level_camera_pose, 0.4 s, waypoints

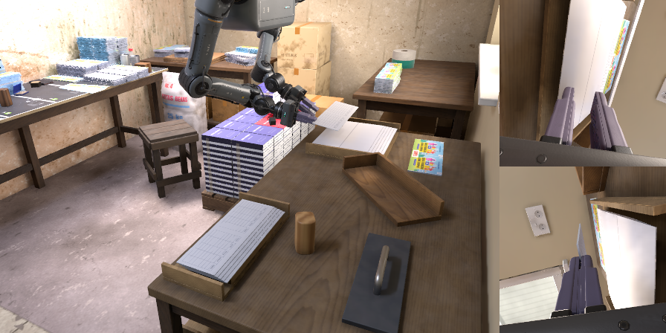R 230 499 1453, 88 16 -46, -14 99 8, 1. L 255 512 1602, 76 51 -40, 46 -86 -24, 22. Base. Camera 619, -1 43 90, 100 3 0
R557625613588516454486599508001 L564628651576551460546414476022 B500500500

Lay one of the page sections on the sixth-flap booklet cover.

R557626613587516454486599508000 L564628650 B500501500
